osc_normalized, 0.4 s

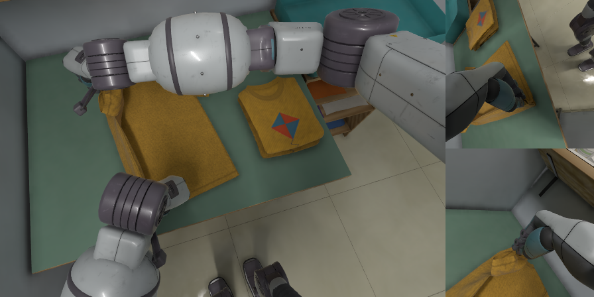R 731 160 130, 21 0 -98, 87 45 19, 0, tips 18 53 153, 35 55 153, 6 66 155. L 382 136 67, 18 50 -85, -25 86 45, 0, tips 19 -50 153, 30 -63 155, 6 -58 153. Base. Camera 212 43 721, 34 -17 -93, -42 -91 2

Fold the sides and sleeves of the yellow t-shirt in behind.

[0.009, 0.149, 0.032, -0.063, -0.016, 0.287, 1.00, 0.000, 0.000, 0.000, 0.000, 0.000, 0.000, 0.000, 0.000, 0.000, -0.005, 0.110, 0.049, -0.133, 0.022, 0.072, 1.00, 0.000, 0.000, 0.000, 0.000, 0.000, 0.000, 0.000, 0.000, 0.000, 0.000, 0.000, 0.000]
